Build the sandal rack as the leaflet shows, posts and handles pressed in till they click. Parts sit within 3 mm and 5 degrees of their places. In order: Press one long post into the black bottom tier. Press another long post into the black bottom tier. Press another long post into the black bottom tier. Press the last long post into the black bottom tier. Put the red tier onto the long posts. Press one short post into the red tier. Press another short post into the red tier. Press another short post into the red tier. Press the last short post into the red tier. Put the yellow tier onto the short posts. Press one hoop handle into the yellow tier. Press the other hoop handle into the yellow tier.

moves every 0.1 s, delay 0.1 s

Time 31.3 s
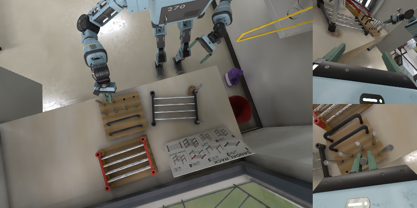C580 R423756296498582443400500503017e397728399 L553768373431525432429462559110e607757485

R502446499
R505448497
R514456492500499500500
R524466487500497500500e500475472
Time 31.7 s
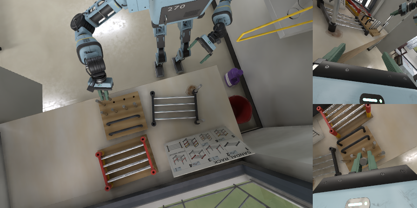C580 R424733296498582443400500503017e394718393 L553768373431525432429462559110e607757485

R533481481500497500500
R540497476500496499500
R547509473499495499500
R548515473499496500500
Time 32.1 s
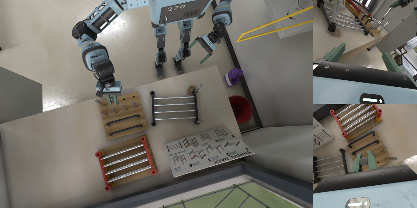C580 R443728286502582443400500496017e403717375 L553768373431525432429462559110e607757486

R547517474499496500500
R547518475500496500500
R546519475500496500500
R545519475499496500500
